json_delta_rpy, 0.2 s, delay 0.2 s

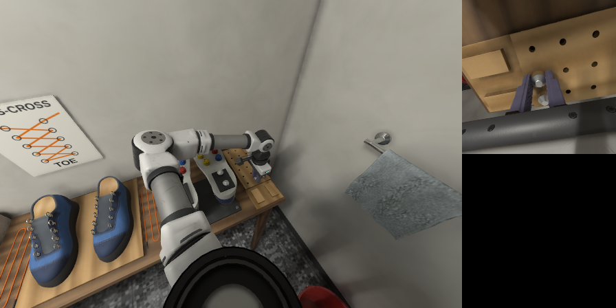R 705 -105 19, 0 -1 -100, 89 45 0, 21. Base. Camera 251 2 640, 70 1 -72, 2 -100 0

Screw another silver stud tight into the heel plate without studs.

{"arm": {"position": {"x": 0.0, "y": 0.3, "z": 44.6}, "grip": 0.00}}
